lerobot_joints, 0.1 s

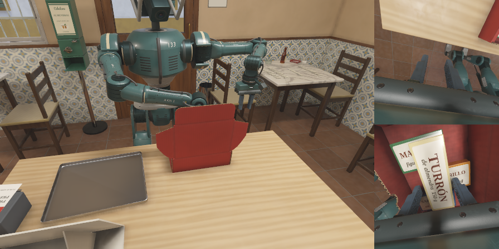R joints 80 -7 -97 71 82 -82 -11, 425 117 921, 1 0 -100, 100 1 1, 63. L joints 86 96 -87 131 90 -89 35, 295 383 1018, 0 -1 -100, 0 -100 1, 34. Torso joints 453. Base. Camera 1106 -66 1474, -83 17 -54, 20 98 1
{"right_j1.pos": 80.5, "right_j2.pos": -7.2, "right_j3.pos": -96.9, "right_j4.pos": 71.2, "right_j5.pos": 82.4, "right_j6.pos": -81.7, "right_j7.pos": -10.9, "right_grip.pos": 57, "left_j1.pos": 86.1, "left_j2.pos": 96.3, "left_j3.pos": -86.7, "left_j4.pos": 131.1, "left_j5.pos": 90.1, "left_j6.pos": -88.9, "left_j7.pos": 34.9, "left_grip.pos": 31, "t1.pos": 453.4, "forward.pos": 0.0, "left.pos": 0.0, "turn_left.pos": 0.0}

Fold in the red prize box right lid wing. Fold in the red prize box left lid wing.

{"right_j1.pos": 85.5, "right_j2.pos": -5.4, "right_j3.pos": -94.3, "right_j4.pos": 75.8, "right_j5.pos": 86.2, "right_j6.pos": -85.3, "right_j7.pos": -9.0, "right_grip.pos": 57, "left_j1.pos": 85.9, "left_j2.pos": 96.2, "left_j3.pos": -86.9, "left_j4.pos": 131.1, "left_j5.pos": 89.9, "left_j6.pos": -88.6, "left_j7.pos": 35.0, "left_grip.pos": 31, "t1.pos": 455.2, "forward.pos": -0.1, "left.pos": 0.1, "turn_left.pos": 0.0}
